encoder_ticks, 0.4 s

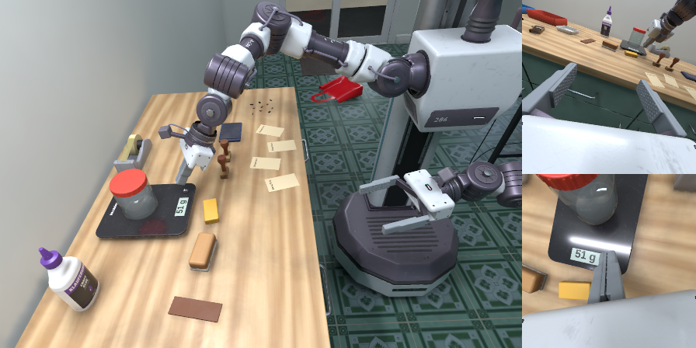R joints 18 116 -32 86 -59 -4 -33, 329 -785 47, 23 -53 -82, -91 -41 0, 0. L joints 67 3 -80 102 -12 -21 -110, 444 -320 66, 19 -98 -11, -98 -19 0, 104. Torso joints 483. Camera 883 -529 591, -73 -6 -68, -1 100 -7
2255,3366,1679,3032,1375,2000,1675,0,2814,2085,1141,3214,1909,1805,802,104,483

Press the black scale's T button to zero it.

2262,3355,1660,3037,1388,1987,1677,0,2814,2085,1141,3213,1909,1805,802,104,483
